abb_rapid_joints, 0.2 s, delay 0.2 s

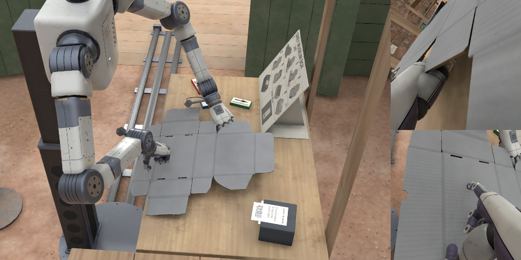R joints 8 43 -70 117 14 -49 15, 253 -75 835, -7 -10 -99, 52 85 -12, 59, tips 16 20 107, 27 143 97, 6 44 75, -10 40 66, -21 39 60. L joints 52 36 -118 63 47 24 2, 515 171 776, 34 -19 -92, -31 90 -30, 30, tips 56 -104 74, 27 -143 97, 4 -153 102, -18 -145 98, -39 -123 85. Torso joints 879. Base. Camera 484 -1335 2134, -5 75 -66, 100 6 0
T_ROB_R: MoveAbsJ [7.8,42.8,-70.0,117.1,13.9,-49.4,15.2], vmax, fine, tool0;
T_ROB_R: g_MoveTo 58.8;
T_ROB_R: Set_thumb [16.4,19.7,106.5];
T_ROB_R: Set_index [26.6,143.0,96.8];
T_ROB_R: Set_middle [5.8,43.9,74.7];
T_ROB_R: Set_ring [-9.7,40.0,65.9];
T_ROB_R: Set_little [-21.4,39.3,59.9];
T_ROB_L: MoveAbsJ [52.5,36.2,-117.5,63.5,47.4,24.3,1.6], vmax, fine, tool0;
T_ROB_L: g_MoveTo 29.6;
T_ROB_L: Set_thumb [55.8,-103.7,74.2];
T_ROB_L: Set_index [27.0,-143.2,96.9];
T_ROB_L: Set_middle [4.1,-153.2,102.1];
T_ROB_L: Set_ring [-17.7,-145.1,97.6];
T_ROB_L: Set_little [-39.4,-122.8,84.9];
Set_torso [878.7];
Set_base [0.0,0.0,0.0];

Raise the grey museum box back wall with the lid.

T_ROB_R: MoveAbsJ [5.3,40.5,-65.4,113.1,10.8,-52.3,22.9], vmax, fine, tool0;
T_ROB_R: g_MoveTo 58.5;
T_ROB_R: Set_thumb [16.1,18.8,106.6];
T_ROB_R: Set_middle [5.8,43.9,74.8];
T_ROB_R: Set_ring [-9.8,39.6,66.0];
T_ROB_R: Set_little [-20.8,39.3,60.4];
T_ROB_L: g_MoveTo 29.4;
T_ROB_L: Set_thumb [56.0,-104.2,74.3];
T_ROB_L: Set_index [27.3,-143.0,97.4];
T_ROB_L: Set_middle [3.9,-153.7,101.6];
T_ROB_L: Set_ring [-17.6,-144.6,97.0];
T_ROB_L: Set_little [-39.5,-122.4,85.5];
Set_base [0.0,0.1,0.0];
